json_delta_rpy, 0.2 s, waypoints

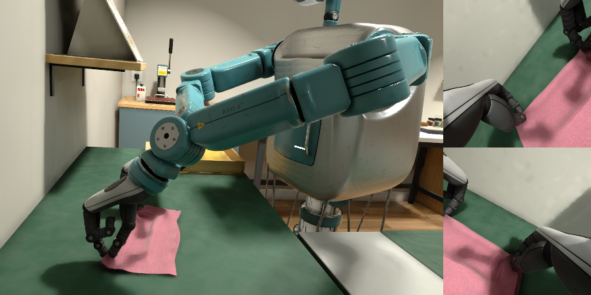R 561 54 822, 6 20 -98, 93 -37 -1, 0, tips 16 50 122, 16 65 125, 7 45 63. L 631 232 823, 2 6 -100, -93 36 0, 0, tips 17 -41 123, 18 -55 124, 7 -45 63. Base. Camera 670 761 1131, -38 -90 -22, -92 37 9

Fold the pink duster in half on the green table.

{"right": {"position": {"x": 1.0, "y": 0.3, "z": 0.1}, "rotation": {"roll": -0.3, "pitch": 0.2, "yaw": 0.3}, "thumb": {"thumb_x": 1.3, "thumb_y": 11.7, "thumb_z": -5.6}, "index": {"index_x": 2.1, "index_y": -15.6, "index_z": -5.0}, "middle": {"middle_x": 0.0, "middle_y": -0.8, "middle_z": 0.6}}, "left": {"position": {"x": -0.2, "y": 0.3, "z": 0.0}, "rotation": {"roll": 0.1, "pitch": -0.4, "yaw": -0.1}, "thumb": {"thumb_x": 0.0, "thumb_y": -12.0, "thumb_z": -4.0}, "index": {"index_x": 1.0, "index_y": 12.0, "index_z": -5.0}, "middle": {"middle_x": 0.0, "middle_y": 0.2, "middle_z": 0.1}}, "base": {"forward": -0.4, "left": -0.3, "turn_left": 0.0}}
